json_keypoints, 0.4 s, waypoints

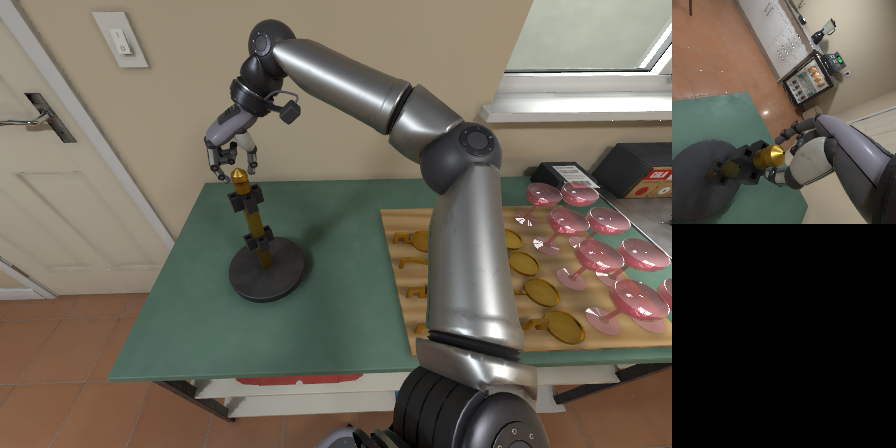R 532 -144 300, 0 0 -100, 30 96 0, 19, tips 7 17 104, 19 59 106, 5 37 64, -8 34 56. Base. Head -37 46. Camera 116 -50 576, 56 -41 -72, -60 -80 0
{"arm": {"points": [532.2, -144.0, 420.0, 526.7, -162.7, 300.0, 538.1, -125.7, 300.0], "thumb": [7.4, 17.0, 104.3], "index": [18.7, 59.4, 105.6], "middle": [5.5, 37.1, 63.8], "ring": [-8.2, 34.0, 56.4]}, "base": [0.0, 0.0, 0.000], "head": [-0.641, 0.802]}

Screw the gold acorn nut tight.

{"arm": {"points": [532.3, -143.9, 420.0, 529.6, -153.7, 300.0, 535.5, -134.6, 300.0], "thumb": [2.6, 31.9, 104.1], "index": [23.5, 44.6, 103.7], "middle": [5.5, 37.1, 62.9], "ring": [-8.2, 34.0, 55.9]}, "base": [-0.2, -0.1, 0.000]}
